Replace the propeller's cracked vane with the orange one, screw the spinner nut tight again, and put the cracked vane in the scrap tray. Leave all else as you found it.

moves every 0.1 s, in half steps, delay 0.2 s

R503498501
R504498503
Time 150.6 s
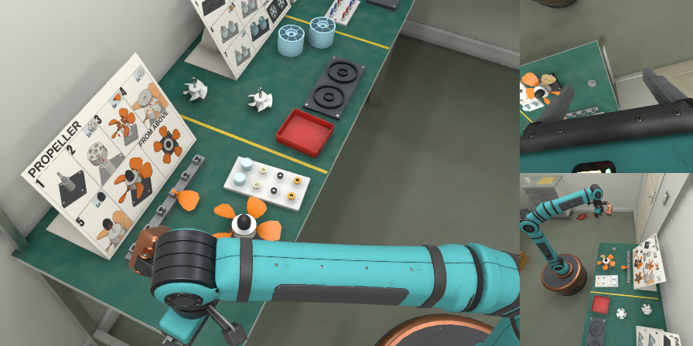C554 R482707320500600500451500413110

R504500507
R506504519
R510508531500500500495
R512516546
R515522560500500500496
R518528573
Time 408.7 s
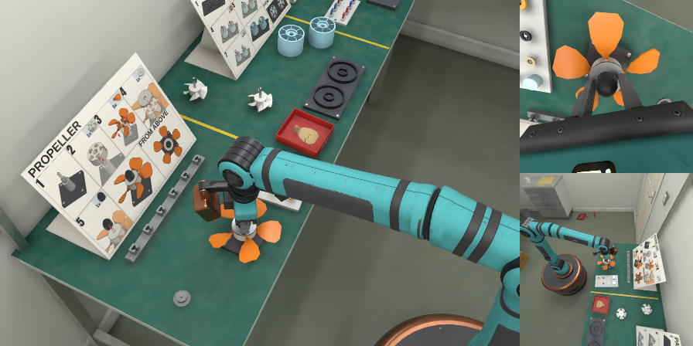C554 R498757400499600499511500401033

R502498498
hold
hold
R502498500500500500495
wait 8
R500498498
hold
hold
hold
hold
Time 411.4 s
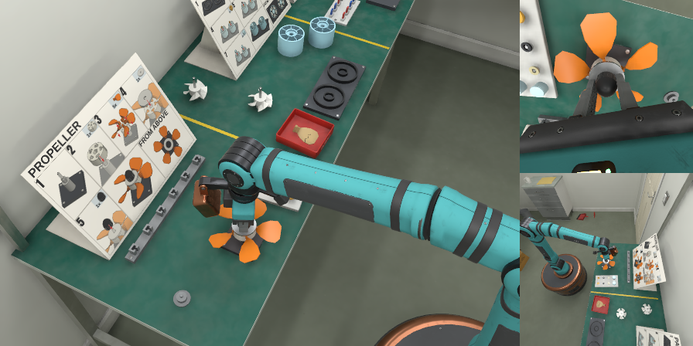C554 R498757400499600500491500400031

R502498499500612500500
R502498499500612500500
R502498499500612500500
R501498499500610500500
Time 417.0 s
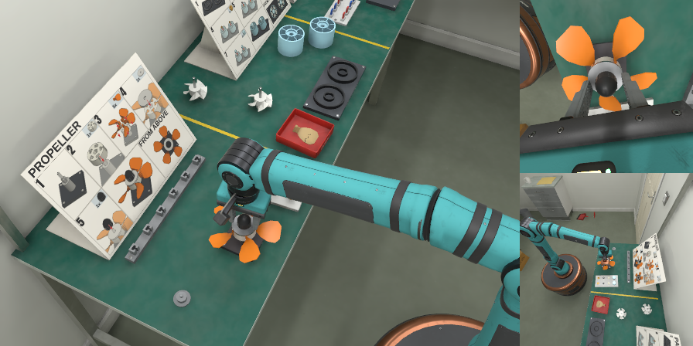C554 R498757400500600501404500528048

R502496498500414502500
R502498500500414500500
R502498500500414500500
R503498499500414500500
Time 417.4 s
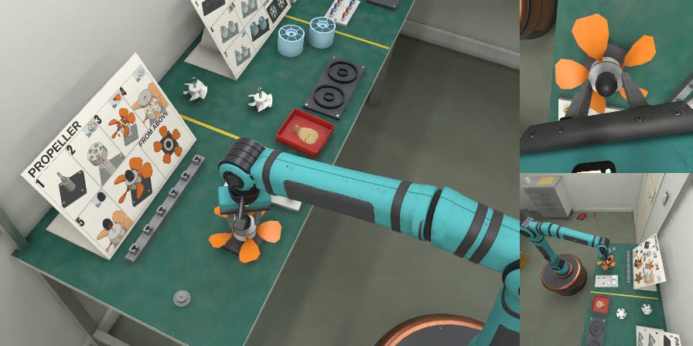C554 R498757400499600501402499481048

R501498498500414500500
R501498498502414501500
R501498498502414501500
R501498499501414501500
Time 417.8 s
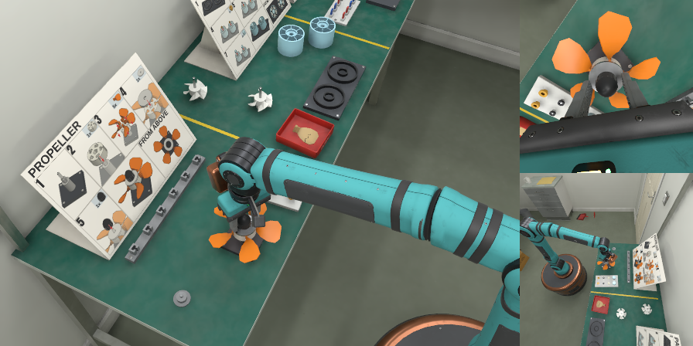C554 R498757400499600500424499435048

R502496499500414500500
R502498499500414500500
R502498499500414500500
R501498497500414500500
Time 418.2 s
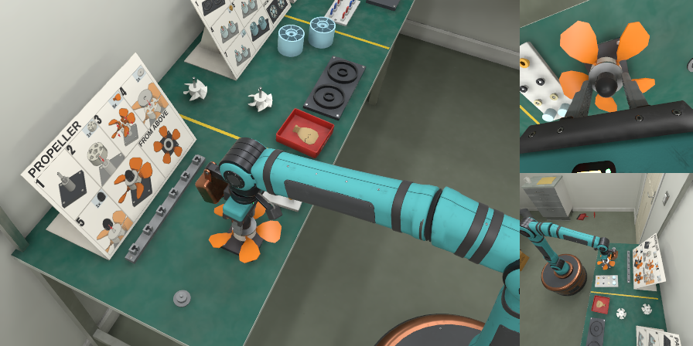C554 R498757400498600500456500410048

R502496498500428500500
R502496498500452500500
R502498500
hold
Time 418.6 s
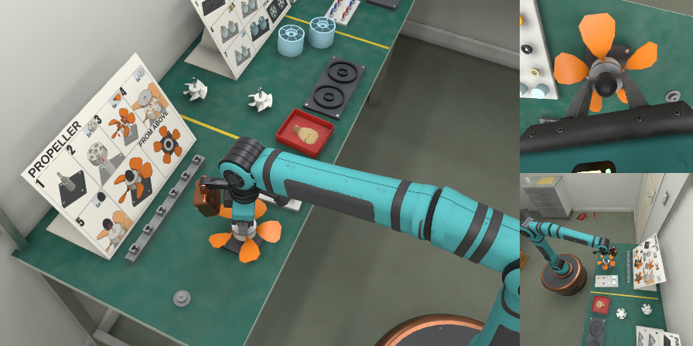C554 R498757400499600500500500400048

hold
hold
hold
hold
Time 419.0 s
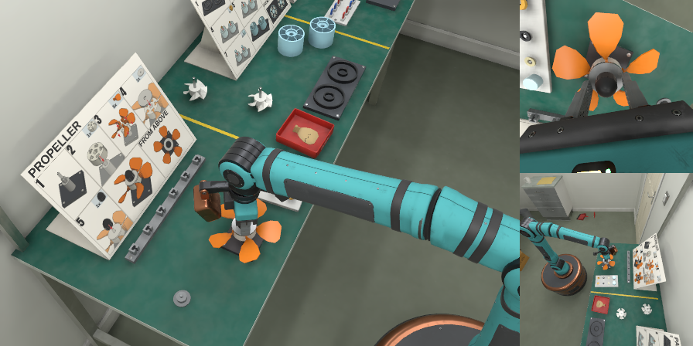C554 R498758400499600499511500401048

R502498500500500500495
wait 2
R500496498500500500495
hold
R500496498500500500495
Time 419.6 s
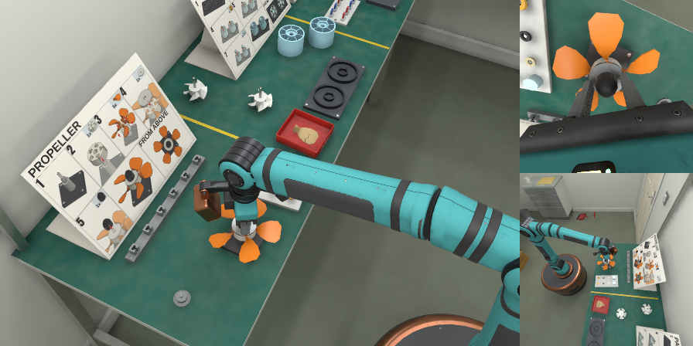C554 R498758400499600499511500401038

hold
R502498500500500500495
hold
hold
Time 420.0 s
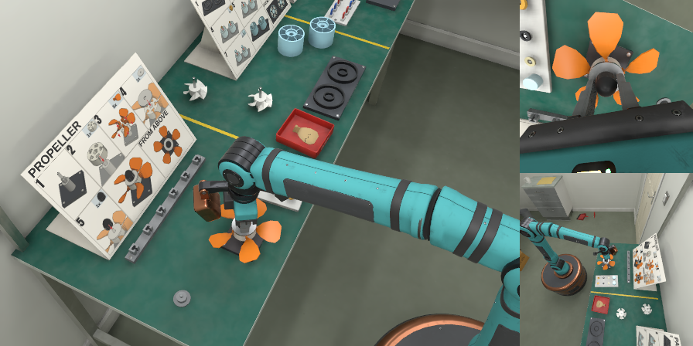C554 R498757400499600499511500401033

hold
R502498498500500500495
hold
hold
hold
hold
hold
hold
R502498500
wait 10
R502498500500518500500
R500498498500550500500
R500498498500582500500
R502498500500600500500
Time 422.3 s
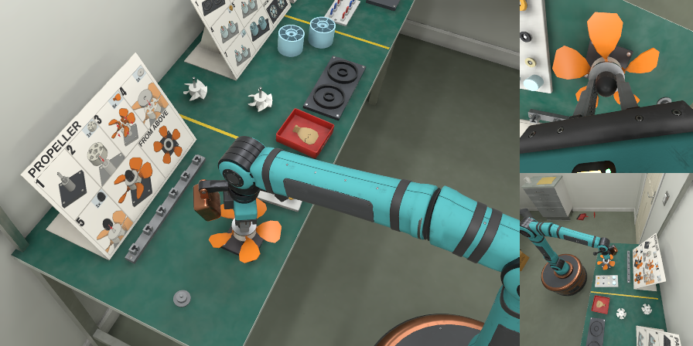C554 R498757400499600499507499400031

R502498500500608500500
R502498500500610500500
R502498499500612500500
R502498499500612500500
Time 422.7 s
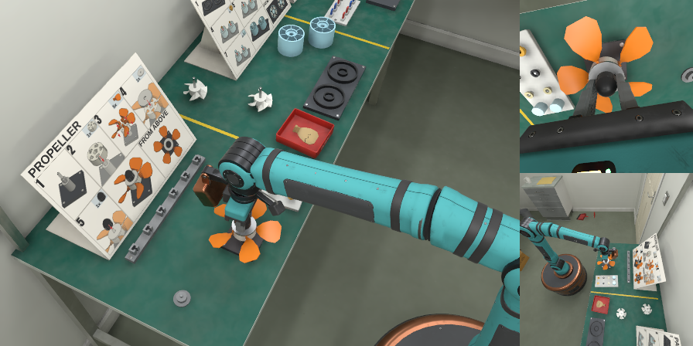C554 R498757400499600500450499413031

R502498499500612500500
R501498499500610500500
R501498498500610500500
R501498498499610502500
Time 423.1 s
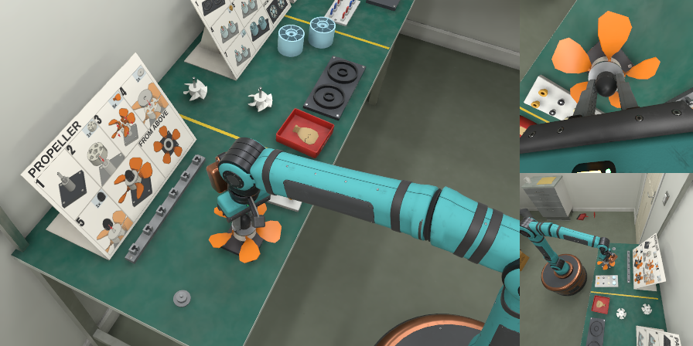C554 R498757400499600501410500457031

R503498499499612502500
R502498498500612502500
R502498498500612500500
R502498500498610500500
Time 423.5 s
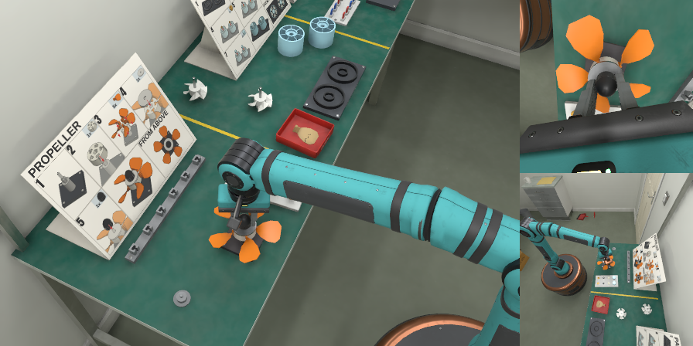C554 R498757400500600501401499515031

R502498499498610501500
R502498499498610501500
R502498499500612500500
R501498499500612500500
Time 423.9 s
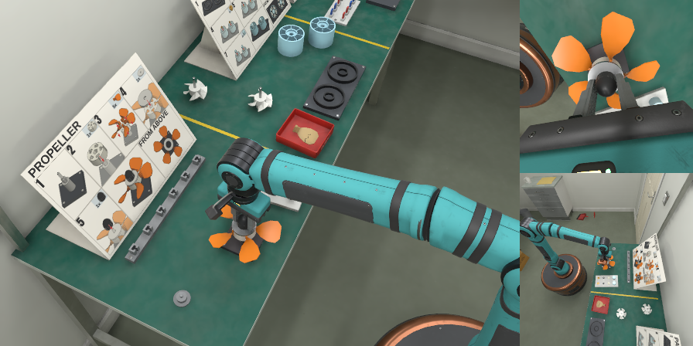C554 R499757400500600501422500562031

R501498498500612500500
R500498500500594500500
R500498500500562500500
hold
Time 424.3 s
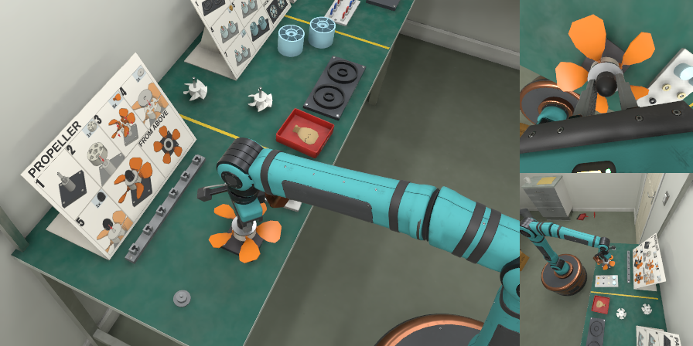C554 R499758400501600501477500597031

hold
hold
hold
hold
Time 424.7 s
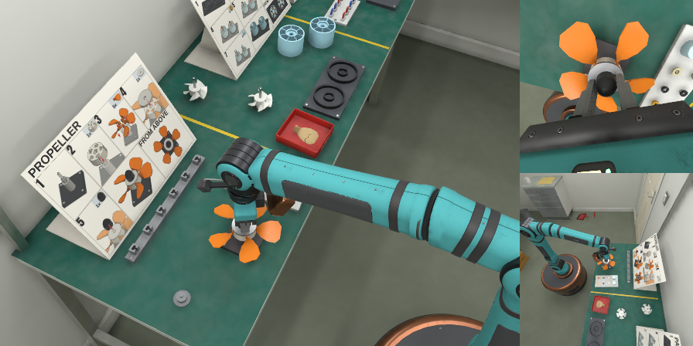C554 R499758400501600501490499599031

R502498500500500500517
hold
hold
R502496498
hold
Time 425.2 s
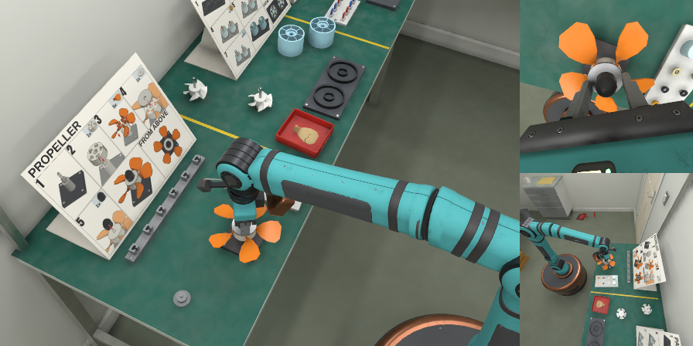C554 R498758400501600501490499600048

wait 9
R502498498500486500500
R502498498500462500500
R502498498500436500500
R500498500500422500500
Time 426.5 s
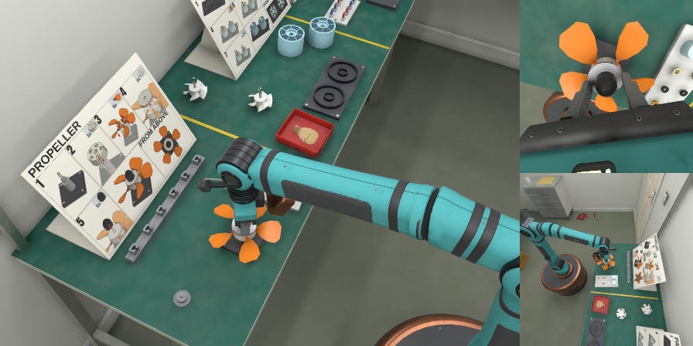C554 R499757400501600501489500599048

R500498500500416500500
R500498500502414501500
R500498500502414501500
R503498499502414501500
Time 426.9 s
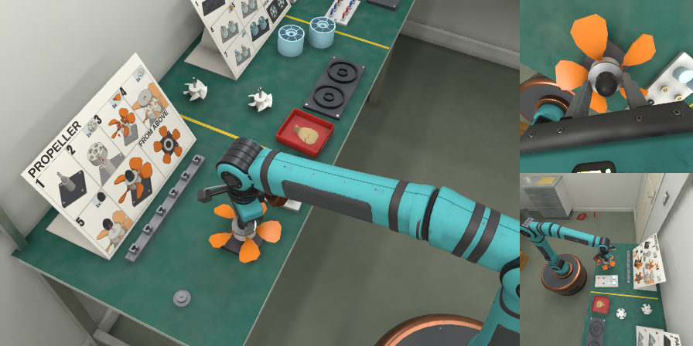C554 R498758400501600501455500589048

R503498500500414500500
R501498499500414500500
R502496499500414500500
R502498499500414500500
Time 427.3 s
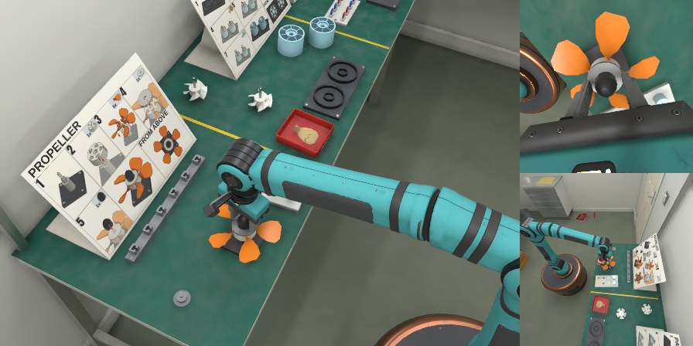C554 R498758400500600501416499554048

R502498499500414500500
R501498498501414502500
R502498498500414502500
R502496498500414502500
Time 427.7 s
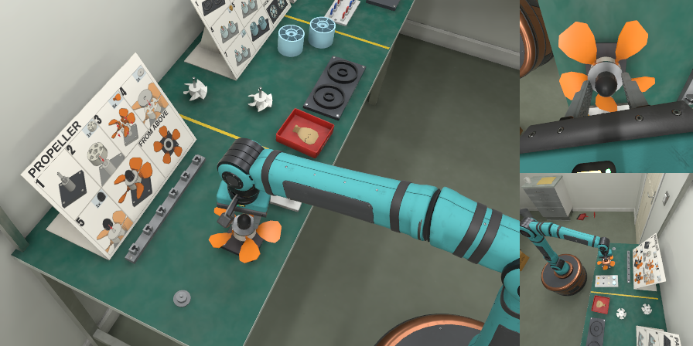C554 R498758400500600501401499511048

R502498498500414500500
R500498500500414500500
R500498500502414501500
R501498498502414501500
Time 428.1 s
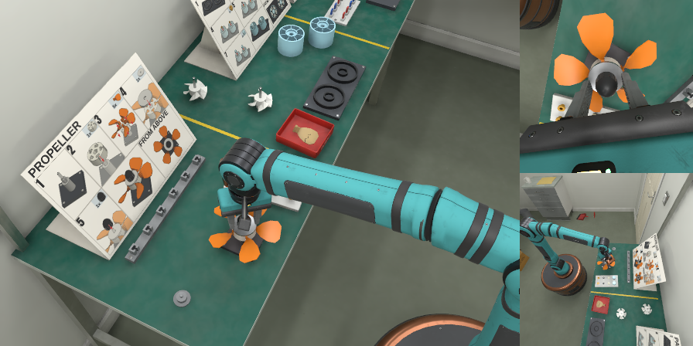C554 R498757400499600501404499471048

R501496498502414501500
R501498498500414500500
R501498499500414500500
R502498499500414500500
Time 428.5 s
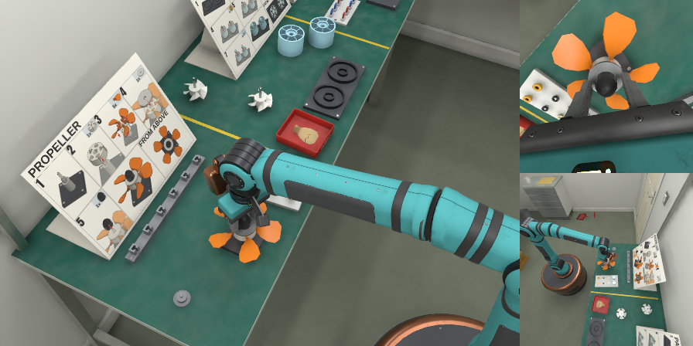C554 R498758400498600501428499431048

R502498499500414500500
R502496499500414500500
R503498501500414500500
R502498500500428500500
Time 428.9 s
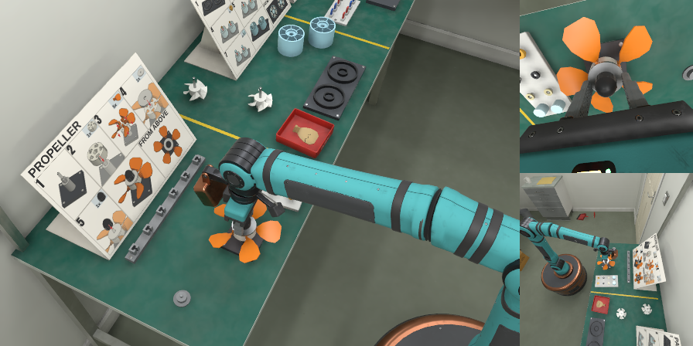C554 R498758400498600500466500406048

R502498500500452500500
hold
hold
hold
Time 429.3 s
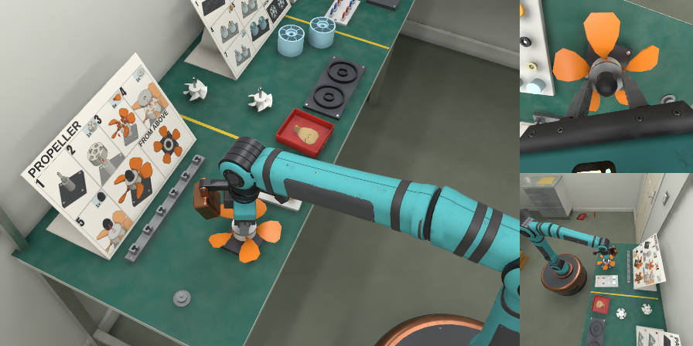C554 R498758400498600499508500400048

hold
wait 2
R502498498500500500495
hold
R502498498500500500495
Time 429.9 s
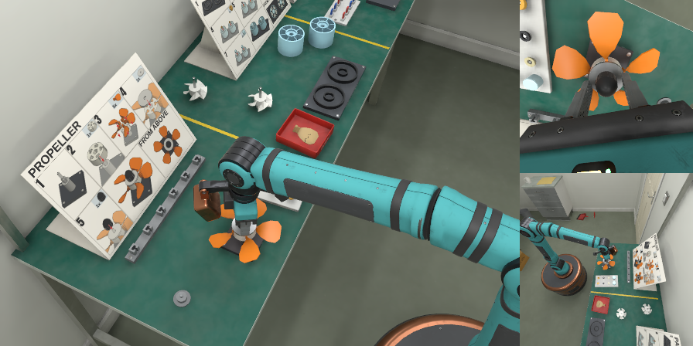C554 R498758400499600499510499401048

hold
R502496498500500500495
hold
R502496500500500500495
